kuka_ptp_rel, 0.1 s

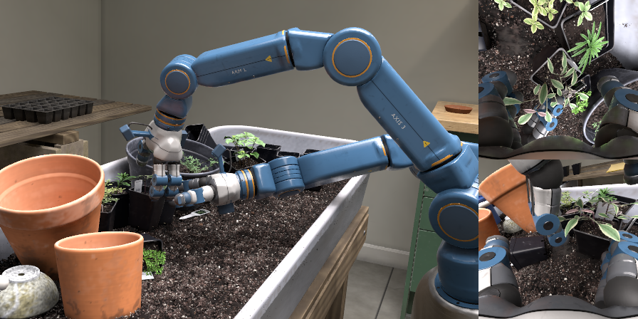R joints -59 94 11 33 100 14 -19, 340 607 103, 14 98 -17, 95 -18 -26, 115, tips 0 -72 115, 15 71 117, -15 71 117. L joints 30 23 -29 71 11 55 128, 399 648 135, 31 16 -94, 94 12 33, 96, tips 0 60 116, 16 -59 118, -16 -59 118. Torso joints 22. Camera -673 929 455, 89 -39 -25, -39 -92 6

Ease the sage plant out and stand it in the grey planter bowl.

R: PTP_REL {A1 -0.22, A2 0.29, A3 -0.64, A4 -0.68, A5 -1.58, A6 0.05, A7 2.39}
L: PTP_REL {A1 0.01, A2 0.16, A3 0.01, A4 -0.20, A5 0.04, A6 0.06, A7 0.06}
L: GRIP(77.0)
L: SET_thumb({thumb_x 0.0, thumb_y -3.7, thumb_z -0.5})
L: SET_index({index_x 0.0, index_y 4.1, index_z -0.5})
L: SET_middle({middle_x -0.1, middle_y 3.6, middle_z -0.5})
